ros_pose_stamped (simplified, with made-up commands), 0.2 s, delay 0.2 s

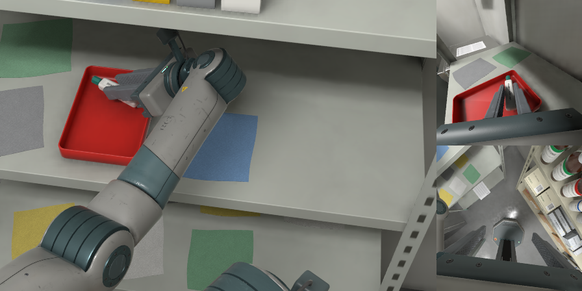R 441 44 271, 0 0 -100, 0 -100 0, 128. L 685 695 40, -30 76 -57, 93 37 1, 24. Camera 305 -107 997, 37 49 -79, 80 -59 1
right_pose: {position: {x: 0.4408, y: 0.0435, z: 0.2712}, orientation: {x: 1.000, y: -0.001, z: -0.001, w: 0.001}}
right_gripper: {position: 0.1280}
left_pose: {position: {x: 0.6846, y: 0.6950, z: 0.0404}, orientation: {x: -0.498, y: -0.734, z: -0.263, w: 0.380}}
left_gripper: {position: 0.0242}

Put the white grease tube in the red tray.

left_pose: {position: {x: 0.6848, y: 0.6955, z: 0.0254}, orientation: {x: -0.498, y: -0.734, z: -0.262, w: 0.380}}
left_gripper: {position: 0.0432}
